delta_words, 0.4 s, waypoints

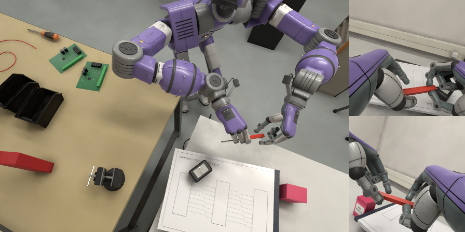R 234 661 189, 46 73 -50, 12 -61 -79, 2, tips 17 34 106, 18 57 108, 6 44 66, -10 42 59. L 285 650 201, -69 69 -21, -16 14 98, 16, tips 15 -25 124, 15 -68 126, 6 -44 74, -10 -40 66. Camera 824, -1 92 39, 100 1 0

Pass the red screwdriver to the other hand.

R right 0 close 2t500501499i501497499m500500500r500500500 L left 1 near 1 tipaway 0 close 8t500495500i500506500m500500500r500500500
